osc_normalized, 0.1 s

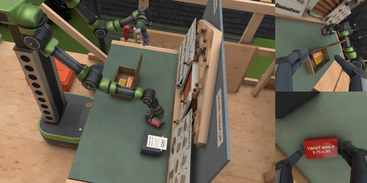R 766 -305 37, 0 0 -100, -92 38 0, 75, tips 0 -46 146, 12 46 147, -12 46 146. L 599 142 280, 24 -80 -56, -43 -60 68, 69, tips 0 44 146, 12 -43 146, -12 -42 146. Base. Camera 703 -1162 1472, -5 60 -80, 98 16 6

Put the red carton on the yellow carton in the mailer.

[0.000, 0.000, 0.031, 0.000, 0.000, 0.000, 0.04, 0.000, 0.000, 0.000, 0.000, 0.000, 0.000, 0.000, 0.000, 0.000, 0.000, 0.000, 0.000, 0.000, 0.000, 0.000, -0.10, 0.000, 0.000, 0.000, 0.000, 0.000, 0.000, 0.000, 0.000, 0.000, 0.000, 0.000, 0.000]
